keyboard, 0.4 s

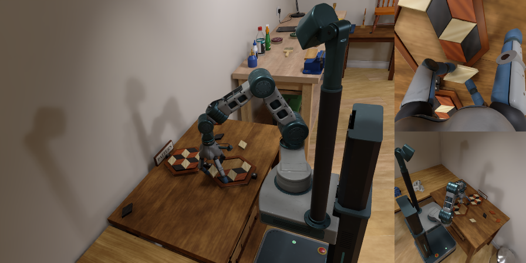R -68 909 1051, -1 100 0, -88 -1 -47, 39, tips 0 -28 157, 117 0 144, 0 30 158, -114 0 146. Base. Camera 968, -9 54 84, 99 16 0

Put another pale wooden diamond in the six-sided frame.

> d13 f9 w20 q3 x14
